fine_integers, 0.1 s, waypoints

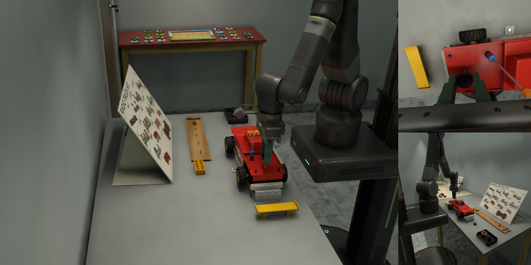R 336 127 129, 0 0 -100, -3 -100 0, 27. Base. Camera 673 1165 776, -11 -88 -47, -99 13 0
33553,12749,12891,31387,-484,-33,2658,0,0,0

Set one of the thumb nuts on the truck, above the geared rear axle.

33601,12808,11351,31357,-603,-43,2114,22,-64,-1
